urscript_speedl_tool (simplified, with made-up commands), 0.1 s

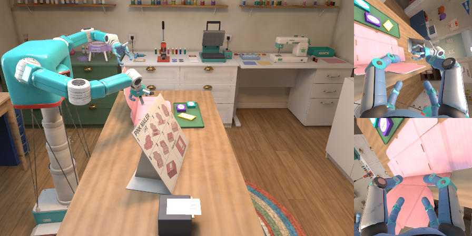R -202 603 1527, 5 75 66, -92 29 -25, 59, tips 0 -36 123, 36 0 123, 0 36 123, -36 0 123. L -323 447 1806, 52 39 -76, 50 -86 -10, 72, tips 0 42 123, 43 0 123, 0 -43 123, -43 0 123. Base. Camera 773, 0 43 90, 100 -1 0

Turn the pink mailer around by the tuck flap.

right: speedl(in_tool([0.045, 0.054, -0.036, 0.06, 0.34, 0.45]), a=5)
right: rq_move(135)
right: set_thumb([0.000, 0.000, 0.000])
right: set_index([0.000, 0.000, 0.000])
right: set_middle([0.000, 0.000, 0.000])
right: set_ring([0.000, 0.000, 0.000])
left: speedl(in_tool([-0.056, 0.003, 0.031, 0.24, 0.49, -0.47]), a=5)
left: rq_move(110)
left: set_thumb([0.000, 0.000, 0.000])
left: set_index([0.000, 0.000, 0.000])
left: set_middle([0.000, 0.000, 0.000])
left: set_ring([0.000, 0.000, 0.000])
set_base([0.000, 0.000, 0.00])
